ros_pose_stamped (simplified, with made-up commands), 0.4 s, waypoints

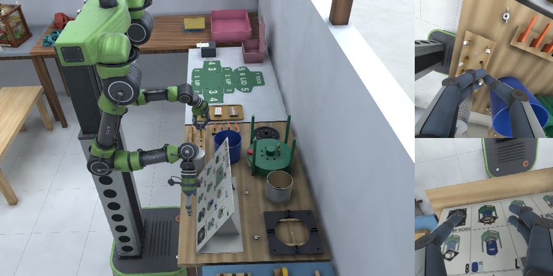R 269 -289 139, 0 0 -100, 9 100 0, 87, tips 0 -53 146, 12 52 147, -12 52 147. L 321 226 129, 0 0 -100, 97 24 0, 0, tips 0 7 145, 12 -5 146, -12 -8 147. Base. Camera 355 -1271 1327, 0 76 -65, 100 -3 -4
right_pose: {position: {x: 0.2695, y: -0.2890, z: 0.1394}, orientation: {x: -0.044, y: -0.999, z: 0.001, w: 0.000}}
right_gripper: {position: 0.0873}
right_thumb: {thumb_x: 0.0000, thumb_y: -0.0526, thumb_z: 0.1457}
right_index: {index_x: 0.0115, index_y: 0.0518, index_z: 0.1468}
right_middle: {middle_x: -0.0115, middle_y: 0.0518, middle_z: 0.1468}
left_pose: {position: {x: 0.3211, y: 0.2261, z: 0.1285}, orientation: {x: 0.615, y: 0.788, z: 0.000, w: 0.001}}
left_gripper: {position: 0.0000}
left_thumb: {thumb_x: 0.0000, thumb_y: 0.0074, thumb_z: 0.1451}
left_index: {index_x: 0.0115, index_y: -0.0045, index_z: 0.1461}
left_middle: {middle_x: -0.0115, middle_y: -0.0080, middle_z: 0.1466}
base: {forward: 0.0000, left: 0.0000, turn_left: 0.000}

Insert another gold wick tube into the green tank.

right_pose: {position: {x: 0.2691, y: -0.2890, z: 0.1394}, orientation: {x: -0.044, y: -0.999, z: 0.001, w: 0.000}}
right_gripper: {position: 0.0881}
right_thumb: {thumb_x: 0.0000, thumb_y: -0.0529, thumb_z: 0.1457}
right_index: {index_x: 0.0115, index_y: 0.0524, index_z: 0.1467}
right_middle: {middle_x: -0.0115, middle_y: 0.0524, middle_z: 0.1467}
left_pose: {position: {x: 0.3642, y: 0.1858, z: 0.2032}, orientation: {x: 0.615, y: 0.788, z: 0.000, w: 0.001}}
left_gripper: {position: 0.0003}
left_thumb: {thumb_x: 0.0000, thumb_y: 0.0056, thumb_z: 0.1444}
left_index: {index_x: 0.0115, index_y: -0.0042, index_z: 0.1465}
left_middle: {middle_x: -0.0115, middle_y: -0.0052, middle_z: 0.1457}
base: {forward: -0.0001, left: 0.0000, turn_left: 0.000}
